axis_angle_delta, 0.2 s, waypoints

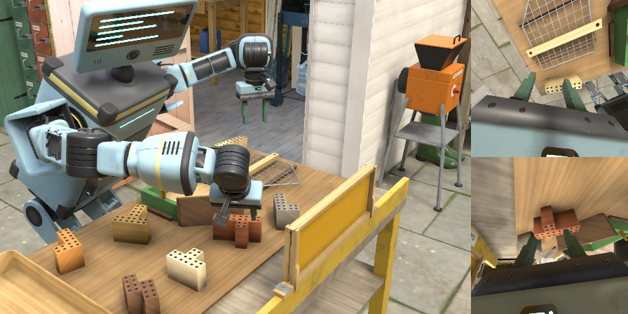R 624 -231 114, -16 51 -85, -95 -31 0, 53. L 451 232 161, 0 0 -100, -73 -69 0, 53. Base. Camera 1091 -1177 754, -41 81 -42, 90 45 -1

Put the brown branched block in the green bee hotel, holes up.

right position: -0.2 0.7 -0.1; rotation: -0.95 -0.30 -0.01 9.0
left position: 0.0 0.0 0.0
base: 0.0 0.0 0.0
